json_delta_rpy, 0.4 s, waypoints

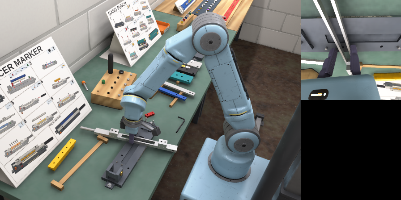R 420 139 893, 0 0 -100, -22 98 0, 33. Base. Camera 85 862 1717, 28 -73 -62, -90 -42 9

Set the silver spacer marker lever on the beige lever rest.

{"arm": {"position": {"x": 0.7, "y": -1.7, "z": -5.5}, "rotation": {"roll": 0.3, "pitch": -0.5, "yaw": 0.0}, "grip": 0.45}, "base": {"forward": -0.1, "left": -0.1, "turn_left": 0.0}}
